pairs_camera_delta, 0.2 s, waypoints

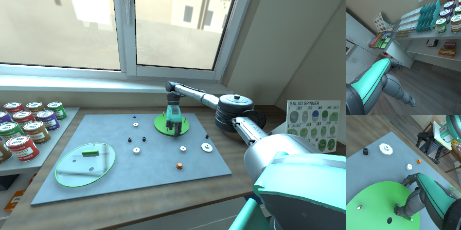R 9 75 679, -15 74 66, 19 67 -71, 68, tips 15 5 124, 24 88 126, 6 88 126, -10 40 66, -22 39 59. L -550 225 -2, -12 83 55, 93 29 -24, 96, tips 15 12 123, 21 -106 124, 4 -106 125, -13 -107 122, -28 -104 102. Base. Head -39 25. Camera 467, 13 -83 -55

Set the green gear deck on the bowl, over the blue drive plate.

R: position x=+0 y=+0 z=+0 grip=-17 thumb thumb_x=+1 thumb_y=+10 thumb_z=+0 index index_x=+0 index_y=+0 index_z=+0 middle middle_x=+0 middle_y=-5 middle_z=-1 ring ring_x=+0 ring_y=+0 ring_z=-3 little little_x=+1 little_y=+0 little_z=-2 | L: position x=+0 y=+0 z=+0 rotation rx=+0.0 ry=+0.1 rz=+0.1 | base forward=+0 left=+0 turn_left=+0.0
